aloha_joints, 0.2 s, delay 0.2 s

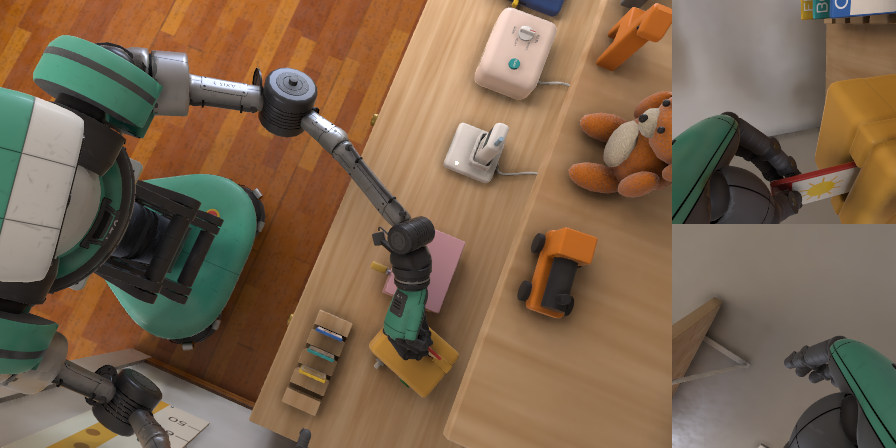R joints 48 12 9 105 63 -59 61, 641 -164 384, 27 96 10, 96 -27 3, 96, tips 15 -12 123, 21 106 124, 4 106 125, -13 107 122, -28 104 102. L joints 81 26 -57 67 101 -49 -108, 728 27 164, 75 -30 -59, 33 94 -5, 1, tips 15 -38 124, 24 -54 126, 7 -55 125, -10 -43 56, -22 -42 50. Torso joints 159. Camera 559 28 1089, -7 15 -99, 92 39 0
[1.409, 0.461, -0.989, 1.166, 1.771, -0.849, -1.883, 0.01, 0.015, -0.038, 0.124, 0.024, -0.054, 0.126, 0.007, -0.055, 0.125, -0.010, -0.043, 0.056, -0.022, -0.042, 0.050, 0.846, 0.207, 0.152, 1.837, 1.101, -1.033, 1.057, 1.00, 0.015, -0.012, 0.123, 0.021, 0.106, 0.124, 0.004, 0.106, 0.125, -0.013, 0.107, 0.122, -0.028, 0.104, 0.102, 0.159]

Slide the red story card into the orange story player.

[1.386, 0.455, -0.985, 1.157, 1.770, -0.839, -1.906, 0.00, 0.017, -0.051, 0.120, 0.022, -0.048, 0.123, 0.006, -0.050, 0.123, -0.010, -0.043, 0.056, -0.021, -0.042, 0.051, 0.846, 0.207, 0.152, 1.837, 1.101, -1.033, 1.057, 1.00, 0.015, -0.012, 0.123, 0.021, 0.106, 0.124, 0.004, 0.106, 0.125, -0.013, 0.107, 0.122, -0.028, 0.104, 0.102, 0.159]
